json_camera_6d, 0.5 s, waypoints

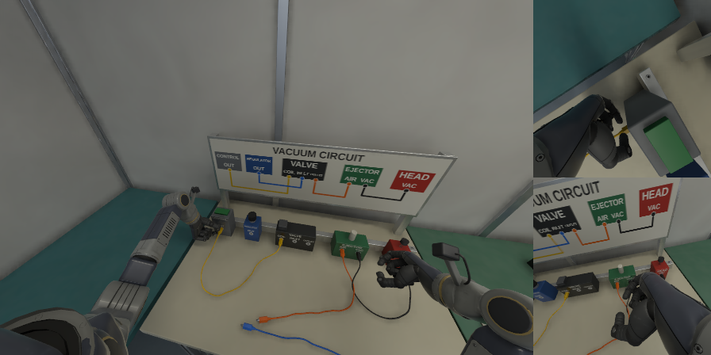R 287 242 464, -62 44 65, 57 -32 76, 14, tips 17 26 106, 17 68 108, 7 44 74, -10 40 66, -21 40 59. L -206 237 766, 82 47 33, 56 -57 -60, 10, tips 17 -29 107, 18 -63 109, 6 -44 64, -10 -43 56, -22 -42 51. Base. Camera 682, 0 -82 -57
{"right": {"position": [0.287, 0.242, 0.464], "rotation": [-0.545, -0.837, 0.053, 0.566, -0.320, 0.760], "gripper": 0.014, "thumb": [0.017, 0.026, 0.106], "index": [0.017, 0.068, 0.108], "middle": [0.007, 0.044, 0.074], "ring": [-0.010, 0.040, 0.066], "little": [-0.021, 0.040, 0.059]}, "left": {"position": [-0.206, 0.237, 0.766], "rotation": [0.096, -0.674, 0.732, 0.564, -0.569, -0.598], "gripper": 0.010, "thumb": [0.017, -0.029, 0.107], "index": [0.018, -0.063, 0.109], "middle": [0.006, -0.044, 0.064], "ring": [-0.010, -0.043, 0.056], "little": [-0.022, -0.042, 0.051]}, "base": [0.000, 0.000, 0.000]}

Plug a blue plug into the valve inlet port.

{"right": {"position": [0.152, 0.304, 0.473], "rotation": [-0.759, -0.647, 0.071, 0.448, -0.439, 0.779], "gripper": 0.014, "thumb": [0.017, 0.026, 0.106], "index": [0.017, 0.067, 0.108], "middle": [0.007, 0.043, 0.074], "ring": [-0.010, 0.041, 0.066], "little": [-0.021, 0.040, 0.059]}, "left": {"position": [-0.228, 0.195, 0.702], "rotation": [0.236, -0.812, 0.534, 0.526, -0.355, -0.773], "gripper": 0.014, "thumb": [0.018, -0.026, 0.106], "index": [0.017, -0.068, 0.108], "middle": [0.006, -0.043, 0.073], "ring": [-0.010, -0.040, 0.066], "little": [-0.021, -0.039, 0.059]}, "base": [0.000, 0.000, 0.000]}
